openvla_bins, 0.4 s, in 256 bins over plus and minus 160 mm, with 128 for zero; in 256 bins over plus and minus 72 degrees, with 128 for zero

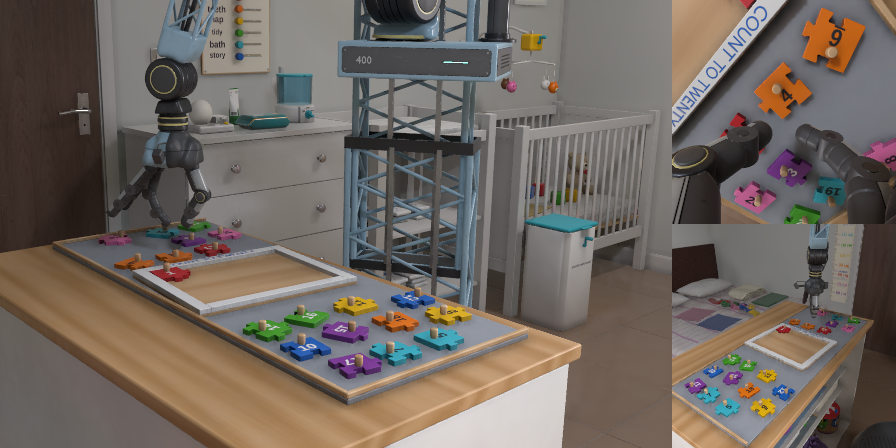R -326 -15 1685, -2 97 24, -98 -6 18, 22, tips 0 -24 176, 30 123 159, 0 22 179, -30 124 157. Base. Camera 480, 1 -97 -24

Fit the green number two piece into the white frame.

125 112 192 129 89 119 38 128 128 128 128 128 128 128 128 128 128 129 128 128 128 128
